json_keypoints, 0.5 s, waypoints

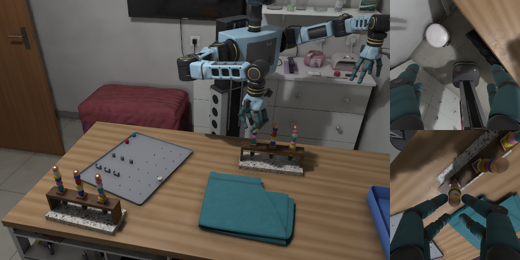R 484 -376 1037, 0 1 -100, 99 10 0, 20, tips 19 -18 131, 19 18 131, -19 14 129, -19 -15 130. L 562 184 1139, 0 0 -100, 0 -100 0, 112, tips 19 66 131, 19 -66 131, -19 -66 131, -19 66 131. Base. Camera 1245 -1132 1657, -72 47 -52, 55 84 0
{"right": {"points": [483.8, -376.6, 1157.0, 463.6, -378.0, 1037.1, 503.7, -373.8, 1037.0], "thumb": [19.2, -18.4, 130.6], "index": [18.6, 18.2, 130.7], "middle": [-18.6, 14.2, 129.2], "ring": [-18.6, -15.2, 129.7]}, "left": {"points": [562.0, 184.3, 1259.5, 561.9, 118.6, 1139.4, 561.7, 250.3, 1139.6], "thumb": [18.6, 66.1, 131.0], "index": [18.6, -66.1, 131.0], "middle": [-18.6, -66.1, 131.0], "ring": [-18.6, 66.1, 131.0]}, "base": [0.0, 0.0, 0.000]}

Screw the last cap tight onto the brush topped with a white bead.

{"right": {"points": [484.4, -376.0, 1163.6, 463.2, -377.7, 1043.6, 505.0, -372.8, 1043.5], "thumb": [18.2, -19.4, 130.6], "index": [18.6, 18.6, 130.6], "middle": [-18.6, 18.8, 130.5], "ring": [-18.6, -19.2, 130.7]}, "left": {"points": [561.8, 184.3, 1259.5, 561.8, 118.6, 1139.5, 561.7, 250.3, 1139.6]}, "base": [0.0, -0.1, 0.000]}
